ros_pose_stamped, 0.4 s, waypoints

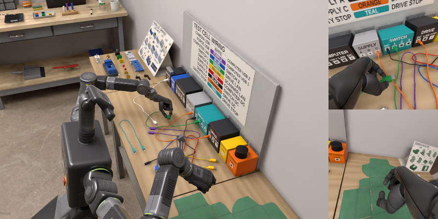R 418 -316 242, 13 22 -97, 87 -50 0, 8, tips 18 30 107, 18 64 108, 7 43 74, -10 41 66, -22 39 60. L 533 345 65, 4 -45 -89, -100 -9 0, 2, tips 15 -36 124, 16 -60 125, 7 -45 63, -10 -43 56, -22 -42 51. Base. Camera 16 -1017 1183, 28 76 -59, 94 -34 0
right_pose: {position: {x: 0.4181, y: -0.3160, z: 0.2419}, orientation: {x: -0.859, y: -0.496, z: -0.112, w: 0.063}}
right_gripper: {position: 0.0084}
right_thumb: {thumb_x: 0.0177, thumb_y: 0.0299, thumb_z: 0.1067}
right_index: {index_x: 0.0176, index_y: 0.0637, index_z: 0.1077}
right_middle: {middle_x: 0.0065, middle_y: 0.0430, middle_z: 0.0744}
right_ring: {ring_x: -0.0099, ring_y: 0.0406, ring_z: 0.0657}
right_little: {little_x: -0.0217, little_y: 0.0394, little_z: 0.0595}
left_pose: {position: {x: 0.5334, y: 0.3450, z: 0.0650}, orientation: {x: 0.720, y: -0.655, z: 0.169, w: 0.156}}
left_gripper: {position: 0.0015}
left_thumb: {thumb_x: 0.0150, thumb_y: -0.0357, thumb_z: 0.1236}
left_index: {index_x: 0.0161, index_y: -0.0595, index_z: 0.1253}
left_middle: {middle_x: 0.0065, middle_y: -0.0450, middle_z: 0.0632}
left_ring: {ring_x: -0.0104, ring_y: -0.0432, ring_z: 0.0558}
left_little: {little_x: -0.0220, little_y: -0.0418, little_z: 0.0511}
base: {forward: 0.0000, left: 0.0000, turn_left: 0.000}

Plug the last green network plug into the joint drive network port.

right_pose: {position: {x: 0.4181, y: -0.3165, z: 0.2418}, orientation: {x: -0.859, y: -0.496, z: -0.113, w: 0.064}}
right_index: {index_x: 0.0176, index_y: 0.0636, index_z: 0.1077}
right_middle: {middle_x: 0.0065, middle_y: 0.0431, middle_z: 0.0746}
right_ring: {ring_x: -0.0100, ring_y: 0.0402, ring_z: 0.0653}
right_little: {little_x: -0.0213, little_y: 0.0394, little_z: 0.0590}
left_pose: {position: {x: 0.5557, y: 0.2652, z: 0.0696}, orientation: {x: 0.850, y: -0.471, z: 0.208, w: 0.114}}
left_gripper: {position: 0.0000}
left_thumb: {thumb_x: 0.0209, thumb_y: -0.0728, thumb_z: 0.1036}
left_index: {index_x: 0.0236, index_y: -0.0213, index_z: 0.1023}
left_middle: {middle_x: 0.0065, middle_y: -0.0450, middle_z: 0.0631}
left_ring: {ring_x: -0.0102, ring_y: -0.0427, ring_z: 0.0557}
left_little: {little_x: -0.0214, little_y: -0.0414, little_z: 0.0512}
base: {forward: 0.0001, left: 0.0000, turn_left: 0.000}
